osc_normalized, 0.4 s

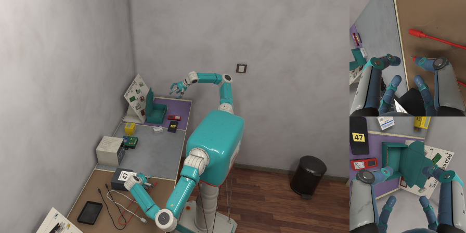R 483 -314 330, 66 12 -74, 73 -33 60, 69, tips 0 -42 123, 41 0 123, 0 41 123, -41 0 123. L 330 327 53, 12 -71 -69, -78 37 -51, 38, tips 0 25 123, 26 0 123, 0 -26 123, -26 0 123. Base. Camera -324 1164 1319, 38 -71 -59, -87 -49 2

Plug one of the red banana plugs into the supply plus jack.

[0.000, 0.000, 0.000, 0.000, 0.000, 0.000, -0.11, 0.000, 0.000, 0.000, 0.000, 0.000, 0.000, 0.000, 0.000, 0.000, 0.000, 0.000, 0.000, 0.002, -0.024, -0.039, 0.000, 0.000, 0.000, 0.40, 0.000, 0.000, 0.000, 0.000, 0.000, 0.000, 0.000, 0.000, 0.000, 0.000, 0.000, 0.000, 0.000, 0.000, 0.000]
